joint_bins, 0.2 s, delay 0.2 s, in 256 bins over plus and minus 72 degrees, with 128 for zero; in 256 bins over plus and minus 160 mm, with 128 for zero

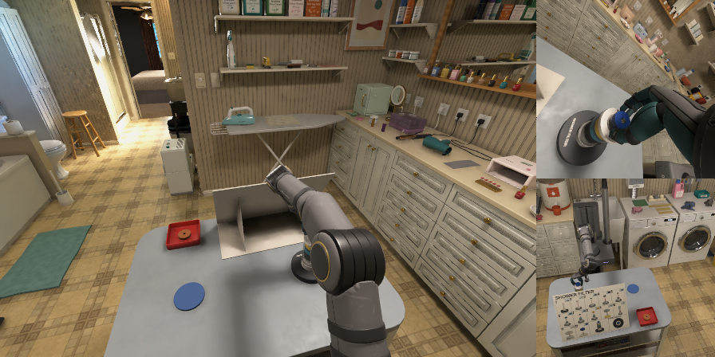R joints 12 37 16 68 -43 93 117, 527 -116 1020, 0 0 -100, -34 -94 0, 34, tips 13 16 104, 18 63 106, 3 62 105. Torso joints 541. Base. Camera 29 139 1537, 84 -19 -51, -22 -98 0

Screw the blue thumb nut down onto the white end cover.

142 115 133 145 135 94 88 108 128 128 128 128 128 128 128 128 128 128 128 128 128
